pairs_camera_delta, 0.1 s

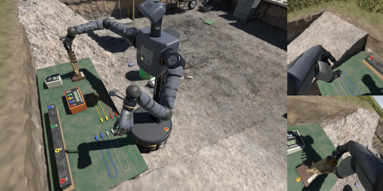R -680 -418 1433, -4 69 72, -84 -42 36, 18, tips 16 31 124, 25 62 125, 7 64 125, -10 42 57, -21 41 51. L -145 180 793, -53 64 55, -21 -73 65, 8, tips 15 -30 124, 16 -63 125, 6 -44 74, -10 -40 66, -21 -39 60. Base. Camera 1831, 4 -69 -72

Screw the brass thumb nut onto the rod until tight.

R: position x=+0 y=-1 z=+0 rotation rx=-0.6 ry=+19.5 rz=+20.1 grip=-15 thumb thumb_x=+3 thumb_y=+30 thumb_z=-13 index index_x=-3 index_y=-15 index_z=-5 middle middle_x=-2 middle_y=-16 middle_z=-7 ring ring_x=-1 ring_y=+1 ring_z=-1 little little_x=+0 little_y=+1 little_z=-1 | L: position x=+0 y=+0 z=+0 grip=-1 thumb thumb_x=+0 thumb_y=+0 thumb_z=+0 index index_x=+0 index_y=+1 index_z=+0 middle middle_x=+0 middle_y=+0 middle_z=+0 ring ring_x=+0 ring_y=+0 ring_z=+0 little little_x=+0 little_y=+0 little_z=+0
